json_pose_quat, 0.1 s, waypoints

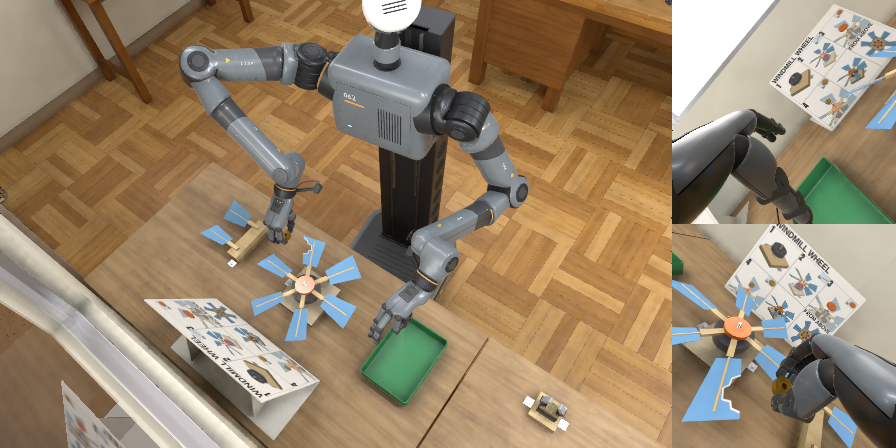R 412 -151 143, 0 1 -100, 100 -3 0, 21, tips 16 28 123, 25 66 124, 6 66 125, -14 43 56. L 527 263 177, 41 3 -91, -86 35 -37, 96, tips 17 13 122, 29 -106 123, 6 -107 125, -13 -41 67. Base. Camera 948 499 1397, -42 -36 -83, -52 85 -10
{"right": {"position": [0.412, -0.151, 0.143], "rotation": [0.004, -0.718, -0.696, -0.004], "gripper": 0.021, "thumb": [0.016, 0.028, 0.123], "index": [0.025, 0.066, 0.124], "middle": [0.006, 0.066, 0.125], "ring": [-0.014, 0.043, 0.056]}, "left": {"position": [0.527, 0.263, 0.177], "rotation": [0.180, -0.558, 0.803, -0.107], "gripper": 0.096, "thumb": [0.017, 0.013, 0.122], "index": [0.029, -0.106, 0.123], "middle": [0.006, -0.107, 0.125], "ring": [-0.013, -0.041, 0.067]}, "base": [0.000, 0.000, 0.000]}

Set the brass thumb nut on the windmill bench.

{"right": {"position": [0.380, -0.190, 0.137], "rotation": [0.001, -0.810, -0.586, 0.001], "gripper": 0.007, "thumb": [0.017, 0.043, 0.119], "index": [0.024, 0.058, 0.123], "middle": [0.006, 0.057, 0.122], "ring": [-0.013, 0.043, 0.056]}, "left": {"position": [0.526, 0.264, 0.177], "rotation": [0.181, -0.559, 0.802, -0.105], "ring": [-0.013, -0.040, 0.067]}}
